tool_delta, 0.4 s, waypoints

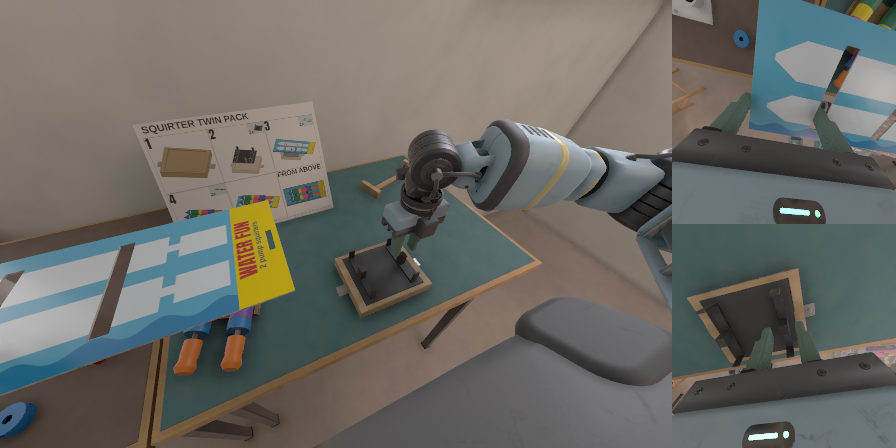R 148 382 308, 1 100 0, 92 0 38, 31. L -350 194 31, 0 100 -1, 93 0 37, 87. Base. Head -22 45. Camera 464, 0 71 70, 100 0 0

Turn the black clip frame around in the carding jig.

R500499529500500500491 L500500500500500500498 B500500500
